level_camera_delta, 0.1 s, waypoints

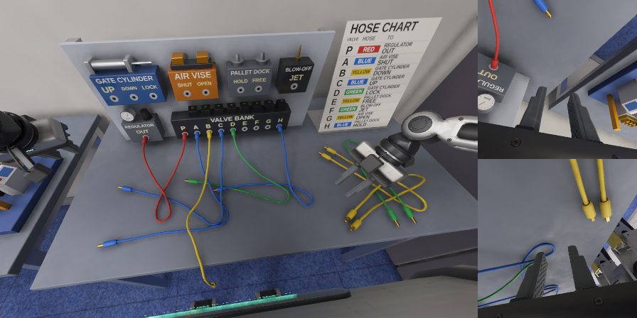R 291 435 242, -46 87 -19, 39 0 -92, 30. L -427 335 285, -22 87 44, -89 0 -45, 30. Base. Head -7 52. Camera 513, 0 79 62, 100 0 0

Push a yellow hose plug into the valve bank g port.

R559505474499467501500 L501500501500501500500 B501500500 E500499
